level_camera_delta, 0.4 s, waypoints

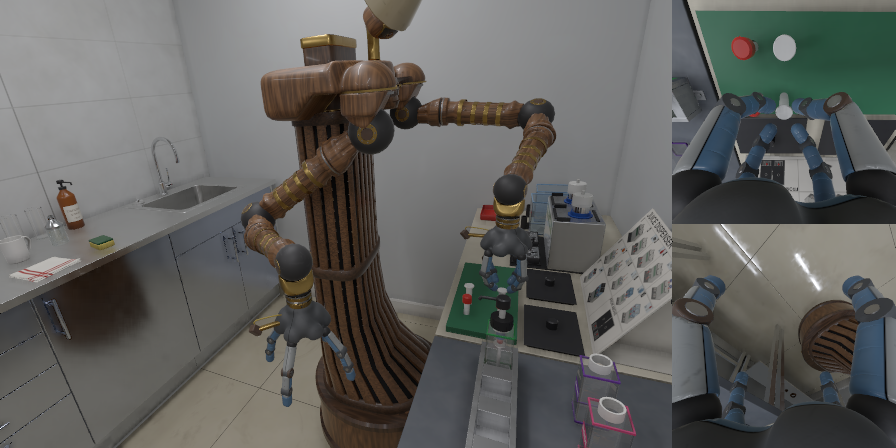R -125 639 722, 0 100 0, 37 0 93, 195, tips 0 -110 179, 109 0 179, 0 109 179, -109 0 179. L 436 585 940, 1 100 0, -34 0 94, 40, tips 0 30 179, 30 0 179, 0 -30 179, -30 0 179. Base. Camera 695, -3 36 93, 100 9 0

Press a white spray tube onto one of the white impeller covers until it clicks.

R500500499t500500500i500500500m500500500r500500500 L500512500500500500501t500500500i500500500m500499499r500500500 B500500500
